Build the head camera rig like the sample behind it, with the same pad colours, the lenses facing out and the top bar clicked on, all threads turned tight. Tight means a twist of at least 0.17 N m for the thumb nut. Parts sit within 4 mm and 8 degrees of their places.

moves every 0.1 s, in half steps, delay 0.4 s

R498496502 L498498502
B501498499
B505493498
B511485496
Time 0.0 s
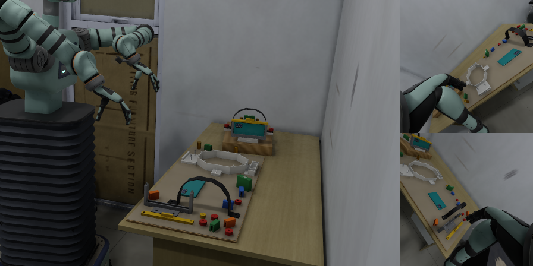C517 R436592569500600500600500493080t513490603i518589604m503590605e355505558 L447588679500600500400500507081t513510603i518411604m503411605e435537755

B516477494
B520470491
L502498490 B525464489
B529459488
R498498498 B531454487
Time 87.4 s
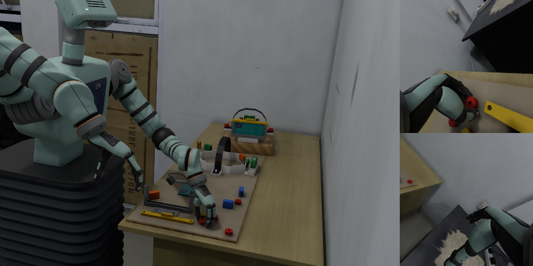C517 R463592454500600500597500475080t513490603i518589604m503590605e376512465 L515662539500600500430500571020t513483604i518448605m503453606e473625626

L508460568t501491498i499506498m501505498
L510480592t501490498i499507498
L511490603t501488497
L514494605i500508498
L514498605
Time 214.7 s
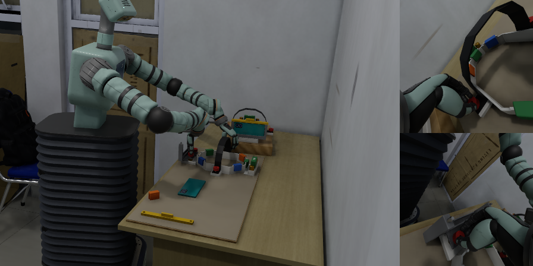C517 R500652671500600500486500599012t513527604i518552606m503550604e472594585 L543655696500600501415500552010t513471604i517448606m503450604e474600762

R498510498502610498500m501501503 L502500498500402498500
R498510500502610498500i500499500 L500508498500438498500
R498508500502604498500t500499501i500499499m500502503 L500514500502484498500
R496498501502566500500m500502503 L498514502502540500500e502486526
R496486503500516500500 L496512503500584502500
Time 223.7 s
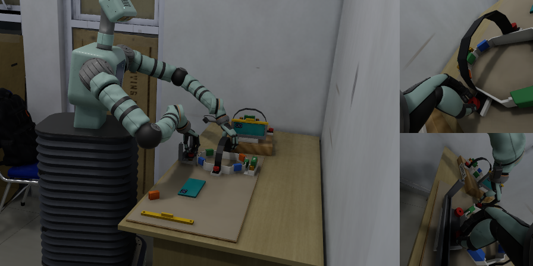C517 R499652671500600498572501570012t513527605i518552605m503552606e464607584 L543655696499600501419499559012t512473604i518448606m504449605e479587763

R500494502504468501500 L500514498502470498500
L498514500502526500500
L494512501500574502500i500501500
L494512503500598502500m500498502e497474547
R500500502 L494512503500604502500i500501499
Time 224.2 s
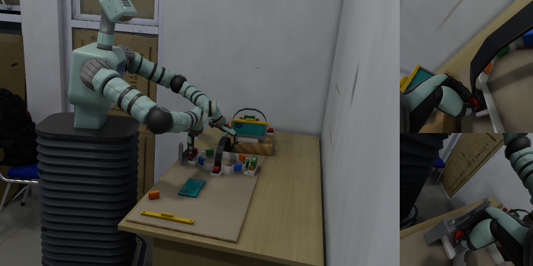C517 R499652671500600500487500599012t513527605i518552605m503551605e472594585 L543655696499600500401499487012t512473604i518448606m504449605e478596754

L496502503498576500500
L496490503498534498500i500502499m500498503
L496488503500484500500m500497503
L498492500500434502500
L498496498500406500500i500499500m500500499
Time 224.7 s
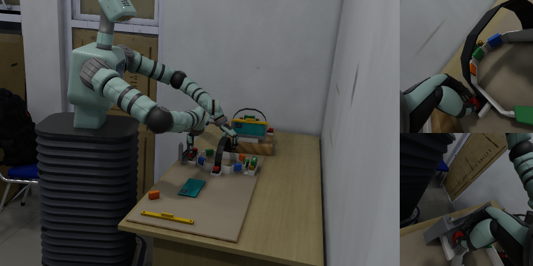C517 R499652671500600500485500599012t513527605i518552605m503551605e472594585 L543655696500600501408499539011t513472604i518448606m504450604e478590762

L498498498500396498500
L498498498500418498500m500501499e508518446
L500496498502460498500
hold
hold
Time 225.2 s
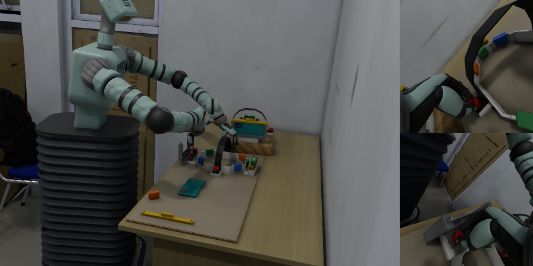C517 R500652671500600500485500599012t513527605i518552605m503551605e472594585 L543654696499600500402499522012t513473604i518449605m504447607e478592761

hold
R498508500498498500500 L496508501
R498516500498506500500 L496516501500508500500
R500514498498546500500 L496514501500544502500
R500514498498586500500t500501499 L496512501498584502500
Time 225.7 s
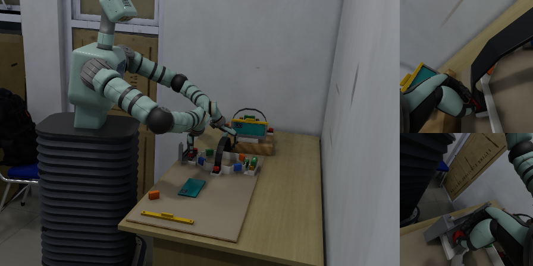C517 R500652671500600500485500599012t513527605i518552605m503551605e472594585 L543654696500600500401500484012t513473604i518448605m504448605e479594754

R498514498500600500500m500501502e469536480 L496512501499602504500
R498514500500602500500e461566498 L496512501500598502500
R498512498502608500500t501501500e462580518 L498500502500562500500m500499502
R498512498502610500500t502501500e465586540 L498488502500518500500i500501501
R498512498502610500500m500502503 L496490501500466502500m500498502e496514499
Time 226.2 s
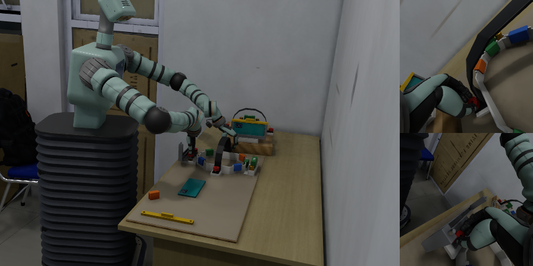C517 R500653671501600499508501600012t512527605i518552605m503551604e470594582 L543655696500600501400500507012t513473604i518448605m503449604e478592759

R498510498500604500500 L498494498500420502500e495532481
R496498501500568498500 L502496500500398500500
R496488501500522500500m500503503 L502498500500398498500m500500499
R496488499500464500500m500502503 L500506498501434496500
R496492499500418500500t499500500m500500501 L498514498502478498500
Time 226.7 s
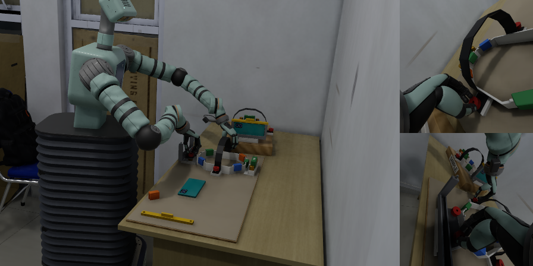C517 R500653671500600500592500539011t513527604i518552605m504550604e462613589 L543654696499600500413499550012t512473604i518448606m503449606e478589763

R496496499500396502500m500499498 L496514501502534500500i500498500
R498500498500392502500 L494514501500582502500
R500500500500392502500 L494514503501600504500e496472543
R502500500500394502500 L495514505500600502500i501497501m500501500e502468528
R506500497500396502500 L497502507500568500500
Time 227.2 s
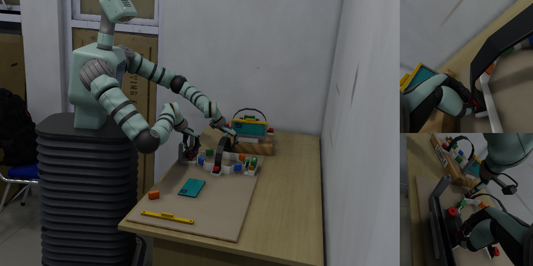C517 R500651671500600499595500530012t513528604i518552605m503553607e462614590 L543655696500600499401500486011t513473604i517450605m503448605e479596754

R506500497502396502500e532474528 L497490507500524500500m500502500
R502502502504428501500 L498490502502472502500
R496510503502472502500i500499500m500500501 L498494500502426502500
R494512499498526500500m500502502 L498496498500402500500i500501500
R494512499498576500500m500503502 L498498498500396498500
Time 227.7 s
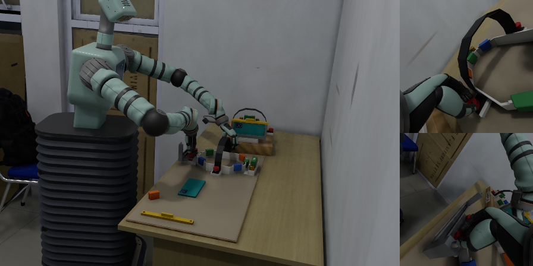C517 R499652671501600498516502599012t512527604i518552605m504552605e470595582 L543655696500600500419500558012t513473604i518449605m503447606e478589763

R494514499500600500500e470530478 L500506498502426498500m500499500
R494514499502606500500t502500501i499500501m500504503e461560494 L500514500
R496512501502610500500e460580514 L498514500502526500500m500499500
R496512503502610500500t503499501 L496514503500574502500i500499500
R499512504502610500500t503499501i500499500m500504504 L497514505500598502500
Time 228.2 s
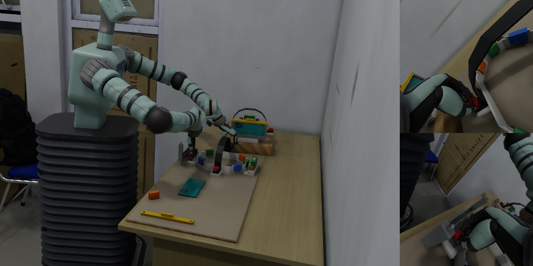C517 R500653671501600499512501599011t511527604i518551605m504549603e471594583 L543654696499600499400499498012t512473604i518448606m503449605e479593757

R499512504502608500500t504498501m500505504 L497514505500604502500i500498501
R498504502500578500500 L497506505500576502500m500499501e504470516
R498490502500534502500 L499492504500532500500
R498486500500480502500t501499500i500499499m499506503 L498490502500482502500i500497501e496510503
R498490498500430500500t499500499i500500499 L498492500500432502500e494534487
